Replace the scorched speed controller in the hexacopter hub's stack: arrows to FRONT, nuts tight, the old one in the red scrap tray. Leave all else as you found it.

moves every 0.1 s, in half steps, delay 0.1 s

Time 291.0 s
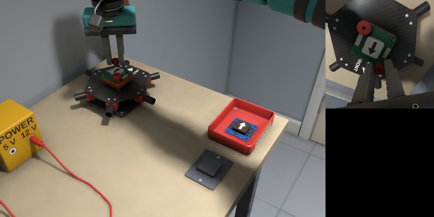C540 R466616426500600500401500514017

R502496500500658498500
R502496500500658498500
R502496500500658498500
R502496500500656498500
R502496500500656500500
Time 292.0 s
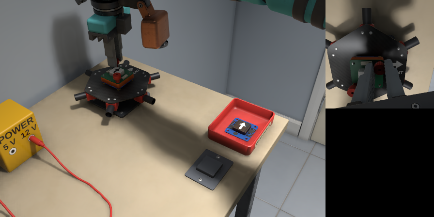C540 R466616426500600500546500589017

hold
hold
hold
R502496498500496500510
R502496498500488500508
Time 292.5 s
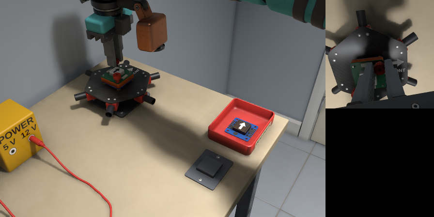C540 R466616426500600500550500587027

R502496498500450500500
R500498498500406500500
R500498498500370500500
R500496498500352500500
R500496498500346500500
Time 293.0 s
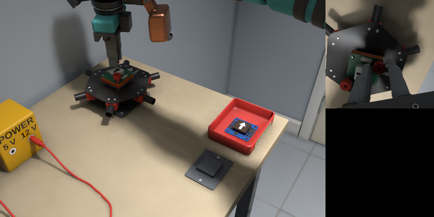C540 R466616426500600500495500600025

R502496498500344500500
R502498498500344500500
R500498498502344500500
R500498498502344500500
R500496498502344500500
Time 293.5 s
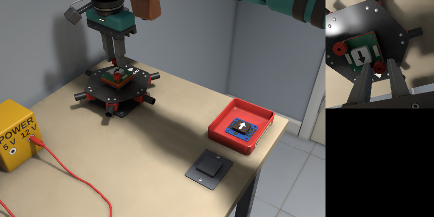C540 R466616426500600500412500547025

R500496498500344500500
R500496498500344500500
R500498498500344502500
R502498498500342502500
R502498498500342502500
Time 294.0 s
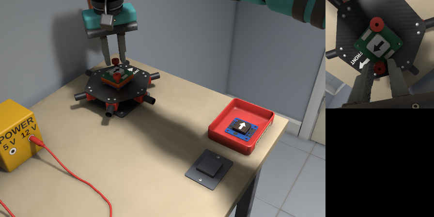C540 R466616426500600500414500449025

R502496498500344500500
R500496498500344500500
R500496498500344500500
R500498498500344500500
R502498498500344500500
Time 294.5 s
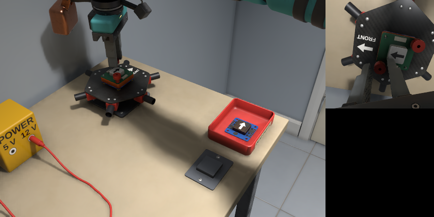C540 R466616426500600500501500400025

R502498498500344500500
R502496498500344500500
R500496498498344500500
R500496498498344500500
R500498498498344500500
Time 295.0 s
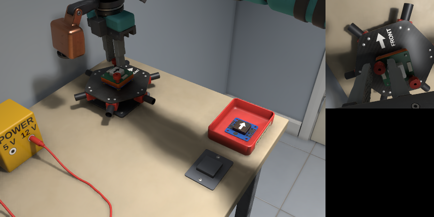C540 R466616426500600500586500449025

R500498498500344500500
R502498498500344500500
R502498498500350500500
R500498498500388500500
hold
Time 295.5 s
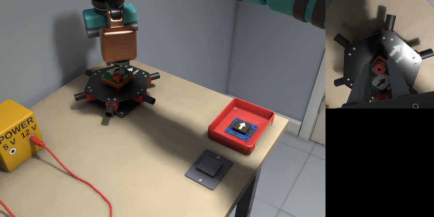C540 R466616426500600500590500544025

R500496498
R500496498500492500475
hold
hold
hold
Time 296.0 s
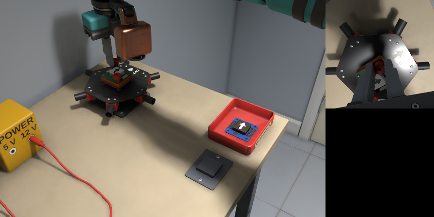C540 R466616426500600499584500555016

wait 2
R502498500500546500500
R502498500500592500500
R502498500500632500500
R502498498500650500500
R502498498500656500500
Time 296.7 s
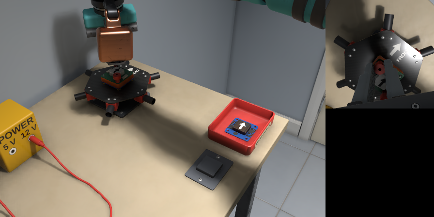C540 R466616426500600499600500504016

R502498498500658500500
R502496498500658500500
R502496498500656500500
R502496500500656500500
R502496500500656500500
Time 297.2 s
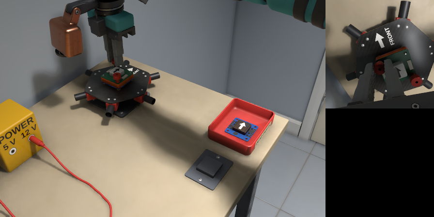C540 R466616426499600499554500416016

R502496500500658500500
R500496500500658500500
R500496500500658498500
R500496500500656498500
R502496500502656498500
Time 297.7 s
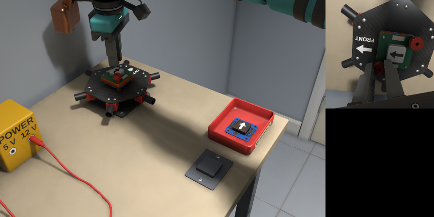C540 R466616426500600499454499411016

R502496500502656500500
R502496500502658500500
R502496500502658500500
R502496500502658498500
R502496500500656498500
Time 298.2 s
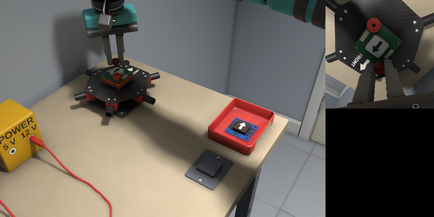C540 R466616426499600500400499494016

R502496500500656498500
R502496500500656498500
R502496500500656498500
R502496500500658498500
R502496500500658498500
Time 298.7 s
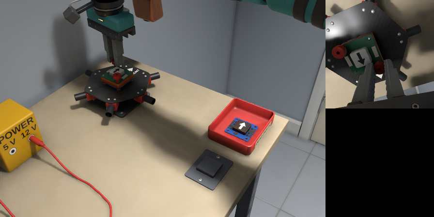C540 R466616426500600500444500583016

R502496500500658500500
R502496500500656500500
R502496500500648500500
R502496500500610500500
R502496500500566500500
